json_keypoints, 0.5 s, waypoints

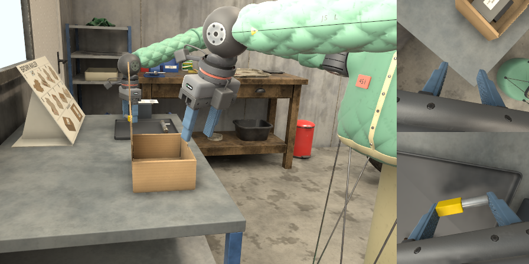R 853 -513 907, 0 0 -100, 28 -96 0, 79. L 808 211 1051, 13 -28 -95, -92 -40 -1, 50. Base. Camera 1026 853 1248, -31 -91 -28, -95 31 4
{"right": {"points": [852.3, -512.9, 1026.9, 838.7, -465.4, 906.9, 866.4, -560.6, 907.0]}, "left": {"points": [791.5, 244.0, 1164.8, 775.3, 196.8, 1050.2, 839.9, 224.6, 1051.1]}, "base": [0.0, 0.0, 0.000]}

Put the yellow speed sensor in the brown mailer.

{"right": {"points": [820.7, -387.4, 1076.9, 789.5, -354.4, 957.2, 851.2, -418.9, 956.7]}, "left": {"points": [791.3, 245.2, 1164.7, 775.1, 197.8, 1050.1, 839.7, 225.7, 1051.1]}}
